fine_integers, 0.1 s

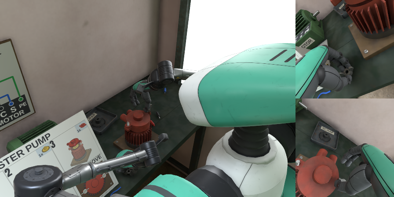R 527 -139 944, 0 0 -100, 100 3 0, 43, tips 17 17 124, 24 74 125, 7 74 125, -10 40 65, -21 39 59. L 408 30 795, 1 0 -100, -99 -16 -1, 13, tips 15 -33 124, 25 -61 126, 6 -61 125, -10 -43 56, -22 -42 51. Base. Camera -48 386 1584, 57 -55 -61, -69 -72 2
52661,-13914,94441,-21876,-22505,59,4277,1671,1660,12430,2393,7435,12543,652,7439,12501,-964,3973,6546,-2135,3905,5937,40779,2984,79494,-23847,20380,-180,1290,1528,-3325,12399,2480,-6115,12564,632,-6114,12485,-982,-4291,5603,-2204,-4209,5082,0,0,0

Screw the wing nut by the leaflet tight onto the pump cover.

53201,-14067,94502,-21893,-22491,51,2698,1771,2360,12431,2391,7440,12541,655,7444,12497,-966,3973,6548,-2122,3909,5883,40801,2997,79483,-23850,20380,-177,18,1800,-4525,12031,2302,-5291,12294,606,-5704,12263,-992,-4313,5600,-2172,-4215,5081,2,-1,-2
